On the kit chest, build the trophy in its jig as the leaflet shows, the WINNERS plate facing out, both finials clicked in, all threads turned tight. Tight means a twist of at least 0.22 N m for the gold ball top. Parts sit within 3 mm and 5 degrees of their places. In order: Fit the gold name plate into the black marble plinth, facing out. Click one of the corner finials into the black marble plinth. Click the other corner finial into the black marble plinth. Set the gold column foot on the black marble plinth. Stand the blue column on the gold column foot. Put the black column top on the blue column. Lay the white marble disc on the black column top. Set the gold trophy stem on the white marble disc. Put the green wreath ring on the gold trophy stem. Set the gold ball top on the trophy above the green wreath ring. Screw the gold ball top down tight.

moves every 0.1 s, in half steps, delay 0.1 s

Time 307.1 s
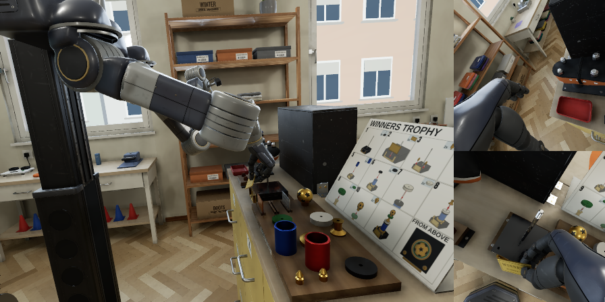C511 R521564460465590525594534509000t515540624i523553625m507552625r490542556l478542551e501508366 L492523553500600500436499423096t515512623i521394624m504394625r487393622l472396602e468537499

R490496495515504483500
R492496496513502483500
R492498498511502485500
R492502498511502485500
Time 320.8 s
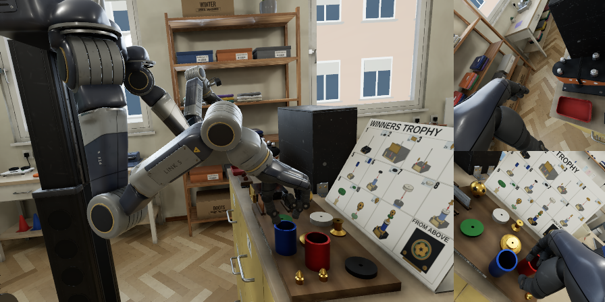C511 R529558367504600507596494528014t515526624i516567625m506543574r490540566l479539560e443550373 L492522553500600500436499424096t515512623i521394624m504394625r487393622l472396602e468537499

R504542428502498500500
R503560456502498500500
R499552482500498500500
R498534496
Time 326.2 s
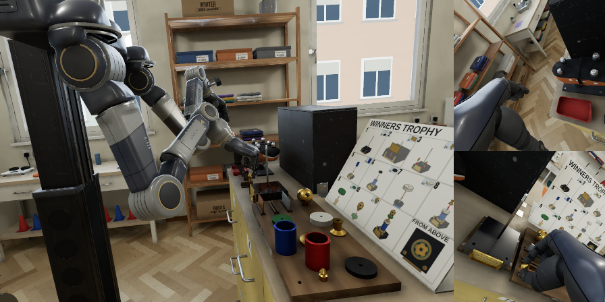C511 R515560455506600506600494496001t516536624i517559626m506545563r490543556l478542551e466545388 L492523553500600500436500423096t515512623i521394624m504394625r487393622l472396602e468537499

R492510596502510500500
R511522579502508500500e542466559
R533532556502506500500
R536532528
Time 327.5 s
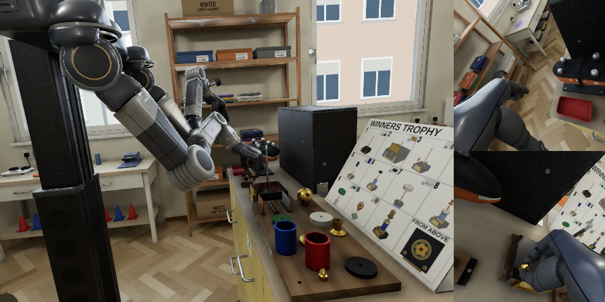C511 R522568478507600507599494488001t516536624i517559626m506545563r490543556l478542551e477537402 L492523553500600500436499423096t515512623i521394624m504394625r487393622l472396602e468537499

R498500496t504517494
hold
hold
hold
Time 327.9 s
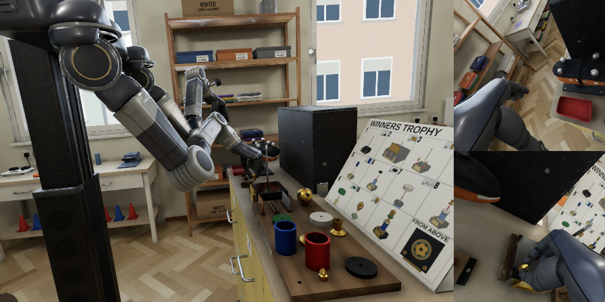C511 R522568477507600507599494488001t518535624i517559626m506545563r490543556l478542551e477538401 L492523553500600500436499423096t515512623i521394624m504394625r487393622l472396602e468537499

R496500498498500500500
R496504498496500498500
R496506498494500498500
R496506498494500498500
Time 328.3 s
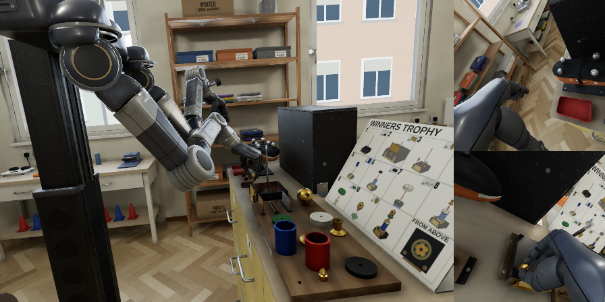C511 R522569477507600505599493489001t518535624i517559626m506545563r490543556l478542551e477537402 L492523553500600500436499423096t515512623i521394624m504394625r487393622l472396602e468537499

R496506496496500498500
R496508496
R498510498
R498508498
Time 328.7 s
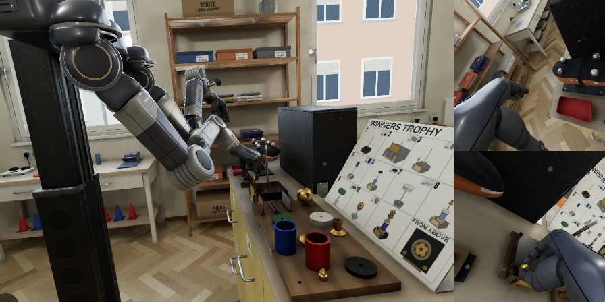C511 R521571477508600502599492489001t518535624i517559626m506545563r490543556l478542551e476538402 L492523553500600500436499423096t515512623i521394624m504394625r487393622l472396602e468537499

R498504498
hold
hold
hold
R498506498t503528488i504472486m500500501r500500501
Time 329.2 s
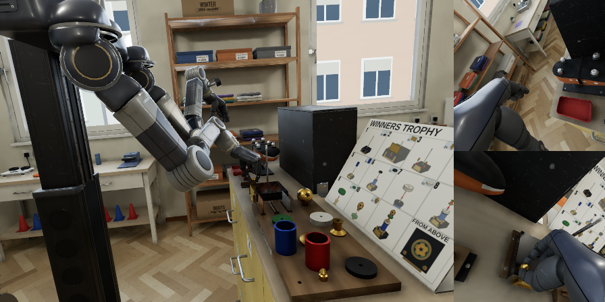C511 R521572477508600502599492489001t518535624i517558626m506545563r490543556l478542551e476538402 L492523553500600500436499423096t515512623i521394624m504394625r487393622l472396602e468537499

R498514498t505541477i507460474
R498516498t505542476i508459473
R498522496498500500500m500500499r500500499
R498530496
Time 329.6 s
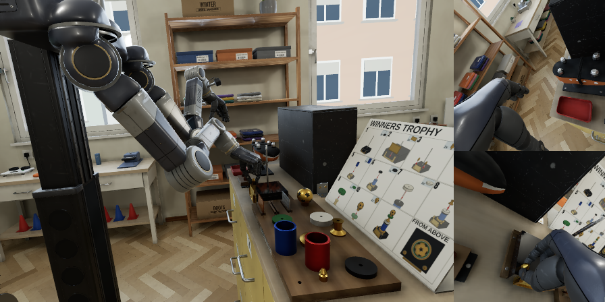C511 R521573477509600503599491489000t518537624i516558625m506545564r490543557l478542551e476538402 L492522553500600500436500423096t515512623i521394624m504394625r487393622l472396602e468537499

R498536496t504541475
hold
Rt504540477i509460475
Rt503534481i508463479
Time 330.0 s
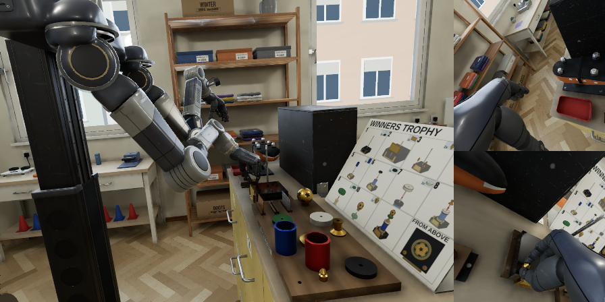C511 R521573477511599503599490489000t518538623i516559625m506545563r490543556l478542551e475538402 L491522553500600500436500424096t515512623i521394624m504394625r487393622l472396602e468537498

Rt502530485i507467483m500500501r500500501
Rt501525489i505472487m500500502l500500501
R500522494t500521492i504477491m500500503r500499502l501499502
R500510494t500520492i504478491r500499502
R500500496
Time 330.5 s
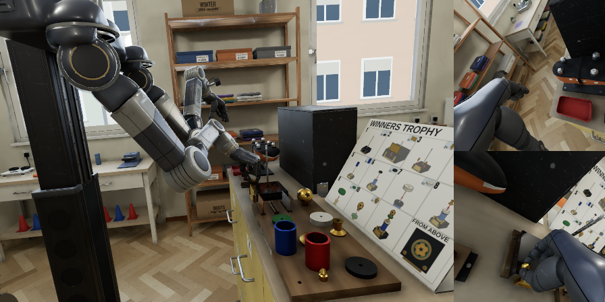C511 R521573477510600502599491489000t518536624i518558625m506545565r490542558l479541553e475538402 L492523553500600500436500424096t515512623i521394624m504394625r487393622l472396602e468537499

R498492498t500522492i502478491m500499502r500500501l500500501
R498492498
Rt501523491i503477490
Rt502525489i504476489
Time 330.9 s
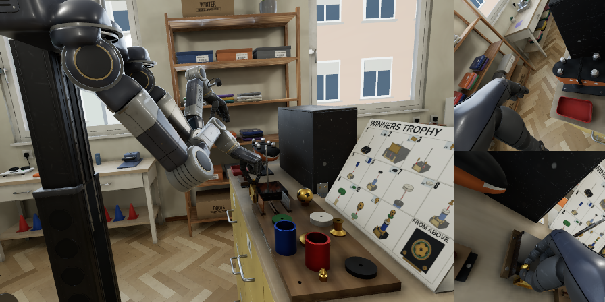C511 R522573477508600501599492489000t516536624i516558626m506544567r490542559l478541554e476538403 L492523553500600499436499423096t515512623i521394624m504394625r487393622l472396602e469537499

Rt503526489i505475489
Rt502520492i504480492
Rt500507498i500493498
Rt500499500i499501500
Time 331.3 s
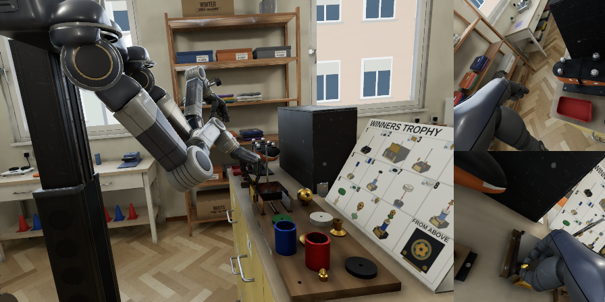C511 R521573477508600501599492489000t517536624i519559626m506544567r490542559l478541554e476538403 L492522553500600500436500423096t515512623i521394624m504394625r487393622l472396602e468537499

Rt499498500i497502500
Rt499497500i498503500
Rt500497499i499504499
Rt499492499i499507499m500500502r500499503l500499502
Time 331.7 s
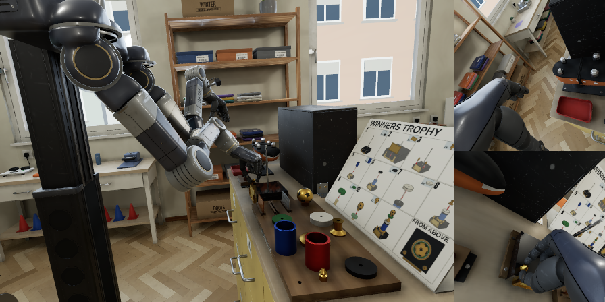C511 R522572477509600501599491489006t516532625i516561626m506544567r490542559l478541554e476538403 L492523553500600500436499423096t515512623i521394624m504394625r487393622l472396602e468537499

Rt499494500m500501503r500499505l500499504
Rm500501504
Rm500501503r500499503l501499504
R498496498r500500502l500500502
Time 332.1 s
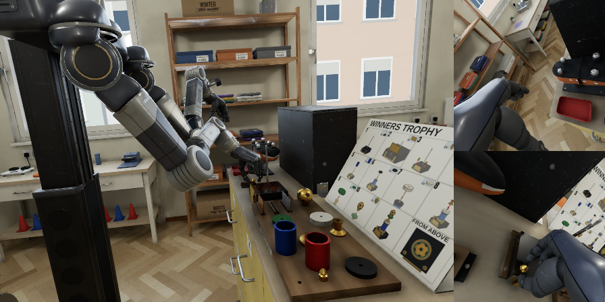C511 R522572477509600501599491489015t515526624i515568625m507544571r490541564l478539558e476538403 L492523553500600500436499424096t515512623i521394624m504394625r487393622l472396602e468537499

R498482498m500500502
R494466498r500500502l500500501
R480446495
R466428492t500499500m500500501e514488507
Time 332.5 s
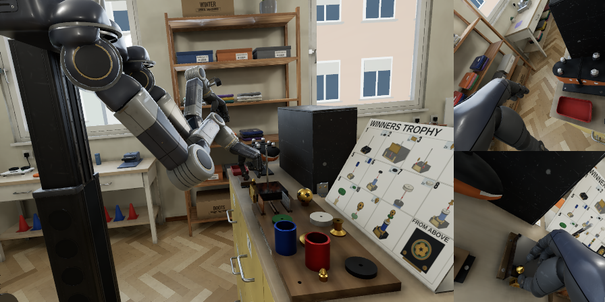C511 R520565477509600502599492489015t515526625i515568625m507544573r490541566l478539560e477537403 L492523553500600500436499423096t515512623i521394624m504394625r487393622l472396602e468537499

R461432482
R464448466500498500500m500499501
R484472437500496502500
R507492412500494502500
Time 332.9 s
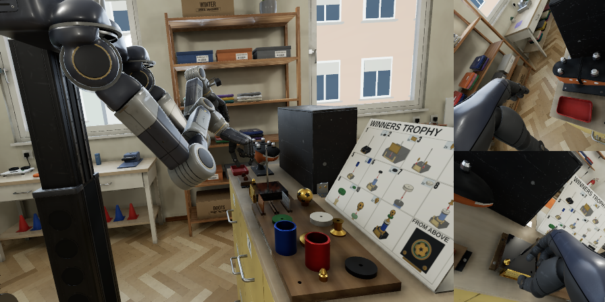C511 R514554469509600502599492490016t515525625i515568625m507543574r490541566l478539560e477538399 L492523553500600499436499423096t515512623i521394624m504394625r487393622l472396602e468537499

R518504401502494500500
R520506399502494500500e451532423
R522506399500494500500
R522508399500492502500
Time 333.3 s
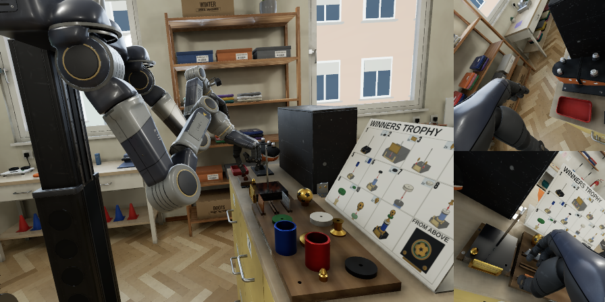C511 R518555447508600504600492495016t515525625i515568625m507543574r490541566l478539560e465546383 L492522553500600500436499424096t515512623i521394624m504394625r487393622l472396602e468537499

R522508399500494502500
R522506397500494500500
R524506397500494500500
R524506397500494500500
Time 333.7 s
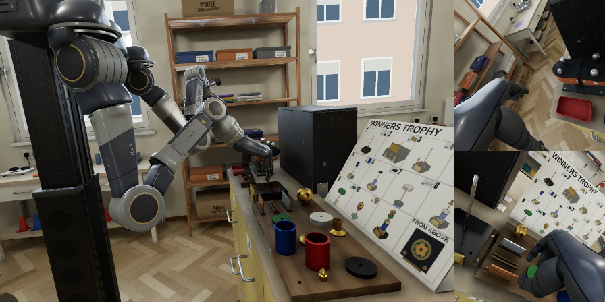C511 R524556425506600505600494500016t515525625i515568625m507543574r490541566l478539560e446550378 L492522553500600500436499424096t515512623i521394624m504394625r487393622l472396602e468537499

R522506397500494500500
R522508399500494500500
R522508399500492500500
R522506399500492500500
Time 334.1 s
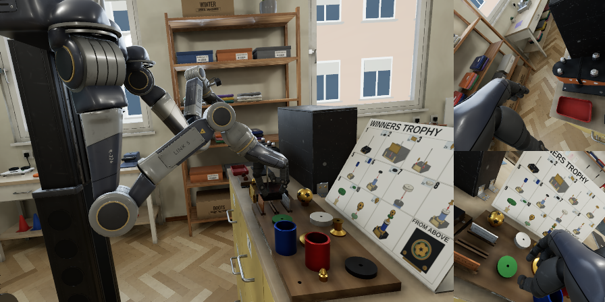C511 R529558403506600506600494506016t515525625i515568625m507543574r490541566l478539560e438551380 L492523553500600500436499424096t515512623i521394624m504394625r487393622l472396602e468537499

R522506399500494500500
R522506397500494500500e516496471
R522506397500492500500
R522506399500494500500
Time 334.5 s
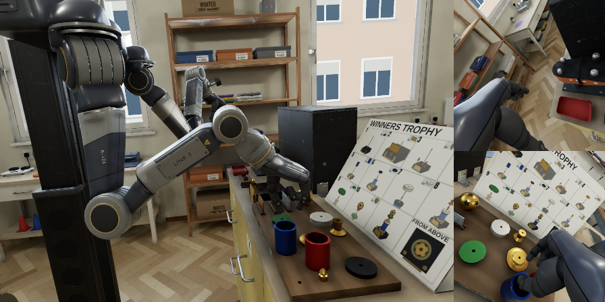C511 R535560380505600507599494511016t515525625i515568625m507543574r490541566l478539560e441551375 L492522553500600500436499424096t515512623i521394624m504394625r487393622l472396602e468537499

R522506401500494500500
R522510403500494500500
R517524415500494500500
R514538435500496500500
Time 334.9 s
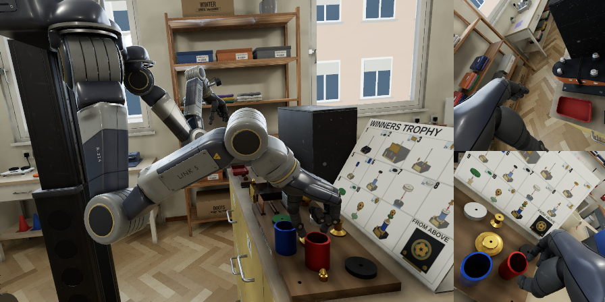C511 R540563359504600507599495516016t515525625i515568625m507543574r490541566l478539560e446548366 L492522553500600500436500424096t515512623i521394624m504394625r487393622l472396602e468537499

R506540464500498500500
R501534486
R498520498
hold
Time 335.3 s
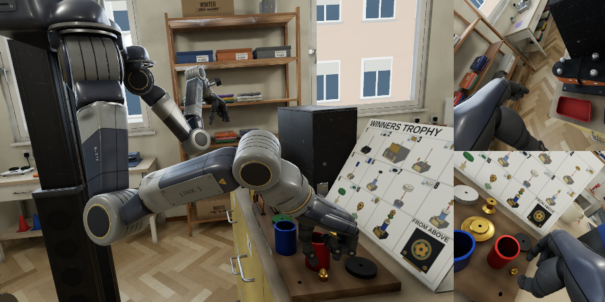C511 R541570354504600508598495517016t515525625i515568625m507543574r490541566l478539560e445548366 L492522553500600500436500423096t515512623i521394624m504394625r487393622l472396602e468537499

hold
hold
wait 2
R498498504
hold
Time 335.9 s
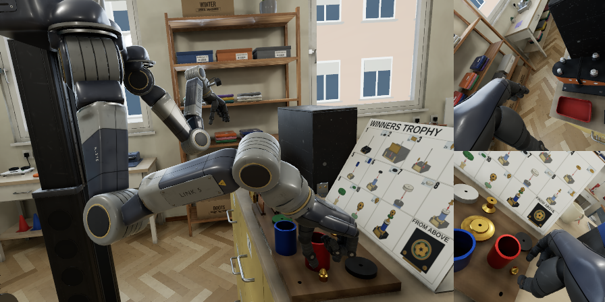C511 R541570354504600507598495517016t515525625i515568625m507543574r490541566l478539560e445548366 L492522553500600500436500423096t515512623i521394624m504394625r487393622l472396602e468537499

hold
hold
R498510506
R495522510
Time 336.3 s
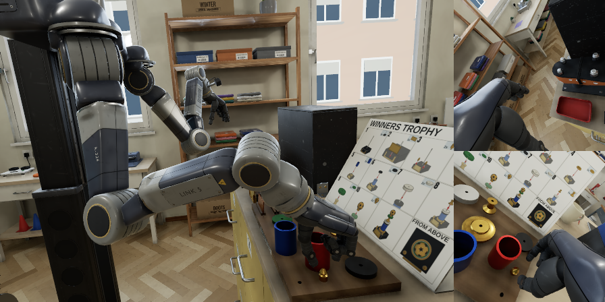C511 R541570355504600507598495516016t515525625i515568625m507543574r490541566l478539560e445548367 L492522553500600500436500423096t515512623i521394624m504394625r487393622l472396602e468537499

R496530508
R496532504t500505500i500497500
R498524502t500506500i500496500
R498514500i500496500
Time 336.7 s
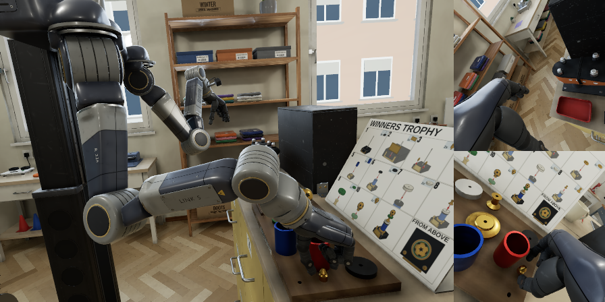C511 R540577356504600508598495517013t515527625i515567625m507543574r490541566l478539560e443549370 L492522553500600500436500423096t515512623i521394624m504394625r487393622l472396602e468537499

R498506498t500505500i501496500
Rt500505500i501496500
R498498500t500505500i501496500
Rt500505500i500496500
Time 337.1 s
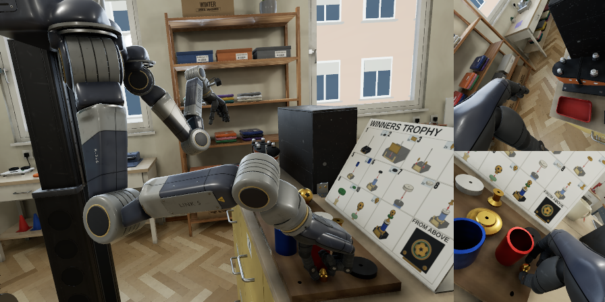C511 R541579356504600507598495517004t515533625i516562625m507543574r490541566l478539560e443549370 L492522553500600500436500423096t515512623i521394624m504394625r487393622l472396602e468537499

Rt500503500i500498500
Rt500506498i500494498r500500499l500500499
Rt501512496i502488496m500500497r500500497l501500497
Rt502517493i503484494
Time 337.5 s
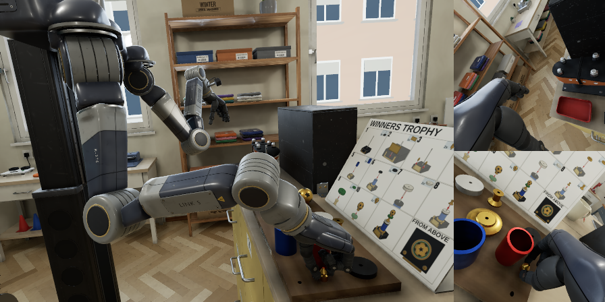C511 R541578356504600507598495517002t515535625i516560625m507543574r490541566l478539559e443549370 L492522553500600500436500423096t515512623i521394624m504394625r487393622l472396602e468537499

R498498500m500500497r500500497
R498488500t501517494i502484494m500500497r500500497l501500497
R498476500m500500497
R494462500m500500497r500500497
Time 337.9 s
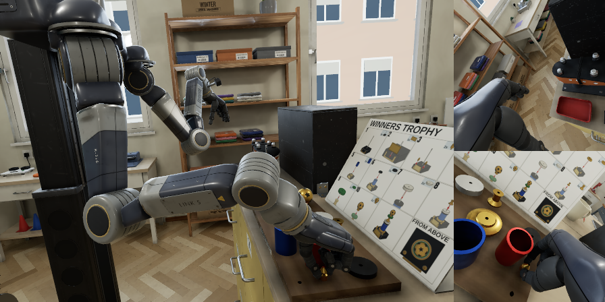C511 R541577356504600507598495517000t515537624i516559625m507543570r491540562l479539556e444549369 L492522553500600500436500424096t515512623i521394624m504394625r487393622l472396602e468537499

R490448499m500500497r499500497l500500498
R486428499e512492473
R482410501m500500497r500501497l500501498
R480402507
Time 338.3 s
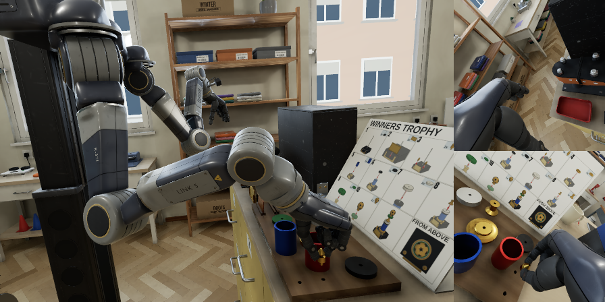C511 R539563356504600507598494516000t515537624i516559625m507544566r490540559l479539553e446548365 L492522553500600500436500423096t515512623i521394624m504394625r487393622l472396602e468537499

R479400515
R478404527m500501498r499501498l500501499
R477412541502498502500
R476428561
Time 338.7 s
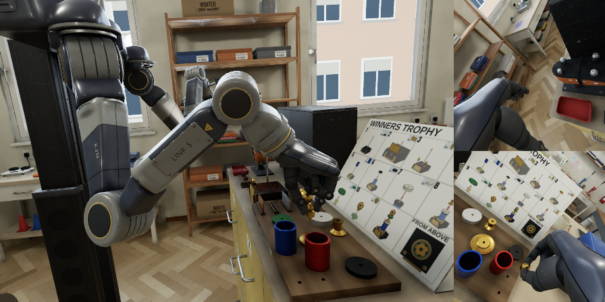C511 R534542360504600507598494517000t515537624i516559625m507544564r490541557l479541552e452544358 L492522553500600500436500423096t515512623i521394624m504394625r487393622l472396602e468537499

R477448581500498500500r500502499l500501499
R480474593e513498509
R482498599500498500500e505506518
R484516599502496500500
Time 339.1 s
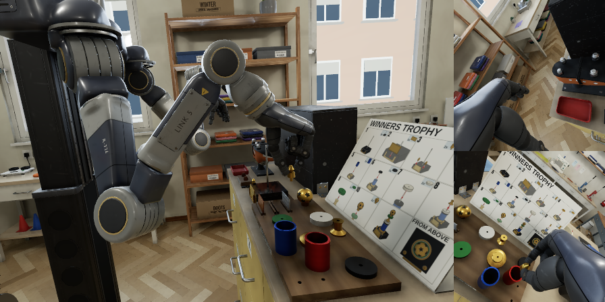C511 R530533378504600507598495518000t515537624i516559625m507545563r490543556l478542551e456544360 L492522553500600500436500423096t515512623i521394624m504394625r487393622l472396602e468537499

R488526597
R490534594
R492540594500498500500
R492542594
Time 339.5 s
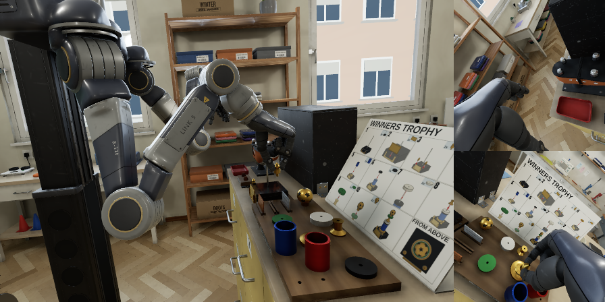C511 R528540400504600508598495519000t515537624i516559625m507545563r490543556l478542551e453547368 L492522553500600500436500423096t515512623i521394624m504394625r487393622l472396602e468537499

R490542592500498500500
R490542592
R492542592500498498500e505500512
R492540592
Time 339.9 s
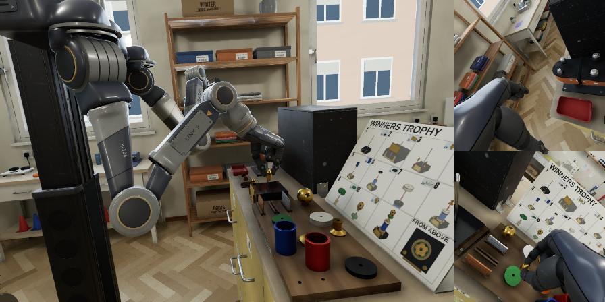C511 R526549421503600508598495521000t515537624i516559625m507545563r490543556l478542551e452549373 L492522553500600500436500423096t515512623i521394624m504394625r487393622l472396602e468537499

R492540590502498500500
R490540592
R490540590500498500500
R491540586
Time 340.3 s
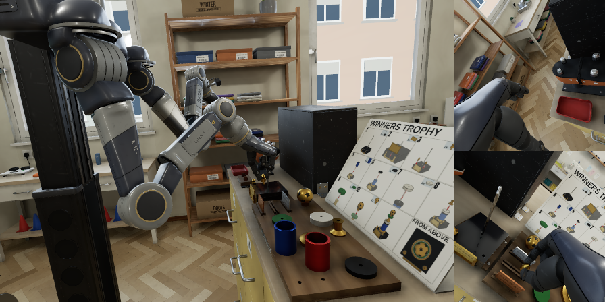C511 R524560444503600507597495522000t515537624i516559625m507545563r490543556l478542551e459547377 L492523553500600500436500423096t515512623i521394624m504394625r487393622l472396602e468537499

R493536578502498498500
R495532552
R497526524
R498516506
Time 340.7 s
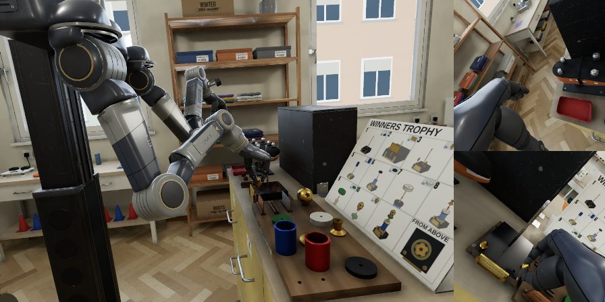C511 R524567456504600508597495523000t515537624i516559625m507545563r490543556l478542551e463546380 L492523553500600500436499423096t515512623i521394624m504394625r487393622l472396602e468537499

R496506500
hold
hold
hold
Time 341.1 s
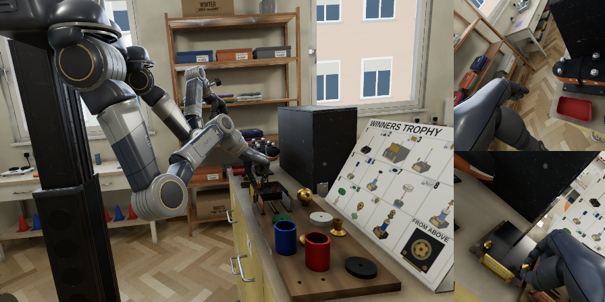C511 R524568457504600508597495523000t515537624i516559625m507545563r490543556l478542551e462547380 L492523553500600500436499423096t515512623i521394624m504394625r487393622l472396602e468537499

hold
R498498496
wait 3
R498504498498500500500
R498510498
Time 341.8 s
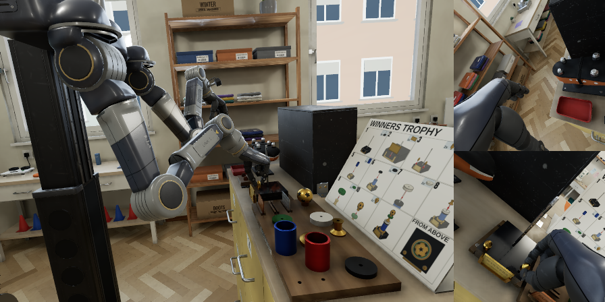C511 R524568456504600508597495523000t515537624i516559625m507545563r490543556l478542551e462547380 L492523553500600500436500423096t515512623i521394624m504394625r487393622l472396602e468537499

R498512498
R498510498
R498508498
R498508498
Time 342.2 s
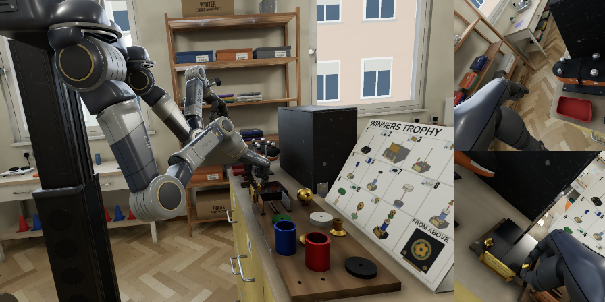C511 R524571456504600507597495523000t515537624i516559625m507545563r490543556l478542551e461547380 L492523553500600500436499423096t515512623i521394624m504394625r487393622l472396602e468537499

R498506498
hold
hold
hold
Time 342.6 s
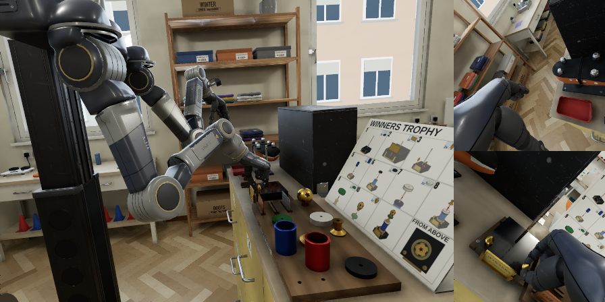C511 R524572456504600507597495523000t515537624i516559625m507545563r490543556l478542551e460547380 L492523553500600500436500423096t515512623i521394624m504394625r487393622l472396602e468537499

R498506498t504527488i505473488r500499501l500500501
R498512498t506540478i508462477
R498516498t507541476i509461475e498500494
R496522498t507542475i509461475r500501500
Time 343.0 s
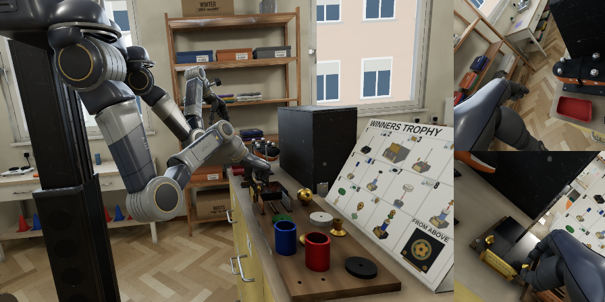C511 R524573456504600508597494523000t515538624i516558625m507545563r490542557l478542551e460547380 L492522553500600500436500423096t515512623i521394624m504394625r487393622l472396602e468537499

R498528498
R498532498498500502500i509461475r500501499l501500499
R500534498
hold
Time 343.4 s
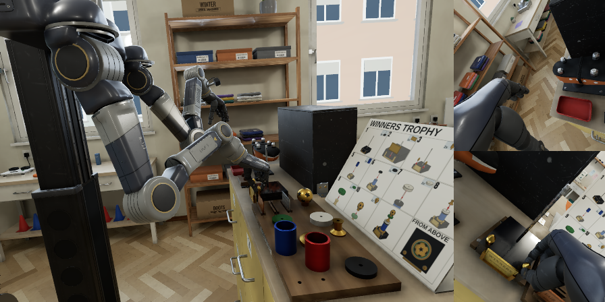C511 R523573456506599509597493524000t515539623i516559625m507545563r490543556l478542551e459547379 L491522553500600500436500424096t515512623i521394624m504394625r487393622l472396602e468537498

hold
R500522498
R500510498
R500500498
R500492498
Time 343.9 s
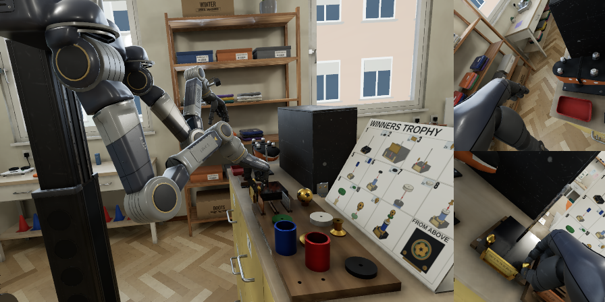C511 R523573456504600508597494524000t515539623i516559625m507545563r490543556l478542551e460547380 L492523553500600500436500424096t515512623i521394624m504394625r487393622l472396602e468537499

R500490498
hold
hold
hold
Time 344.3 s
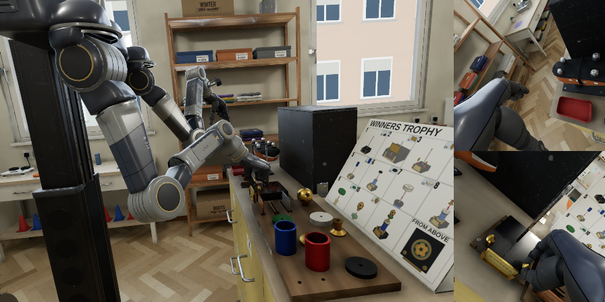C511 R523573456503600507597495524000t515539623i516559625m507545563r490543556l478542551e460547380 L492523553500600500436499424096t515512623i521394624m504394625r487393622l472396602e469537499

hold
hold
Rt503524489i504476489
Rt500502499i500498499
Rt500499500i499502500
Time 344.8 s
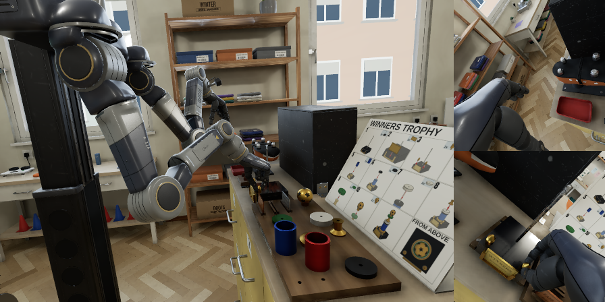C511 R524573456504600507597495523000t516538624i518560625m507545563r490543556l478542551e460547380 L492522553500600500436499423096t515512623i521394624m504394625r487393622l472396602e468537499

Rt499498500i498503500
Rt500498500i499503500
Rt500492499i499507500m500500502r500499502l500499501
Rt500490500i499505500r500497503l500498503
